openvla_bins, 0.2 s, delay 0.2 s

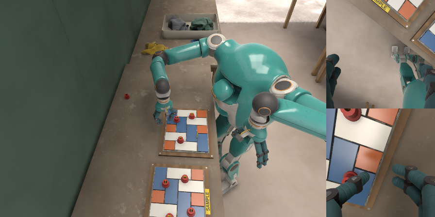R 10 62 1189, 6 70 71, -96 24 -16, 36, tips 0 -27 145, 12 27 146, -12 26 147. L 315 148 822, 5 69 72, -46 -62 63, 126, tips 0 75 145, 12 -74 147, -12 -74 147. Base. Camera 995, -5 -69 -72

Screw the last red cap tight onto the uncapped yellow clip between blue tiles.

103 108 149 128 109 108 73 128 128 128 128 128 128 128 128 128 128 128 128 128 128 128 255 128 128 128 128 128 128 128 128 128 128 128 128
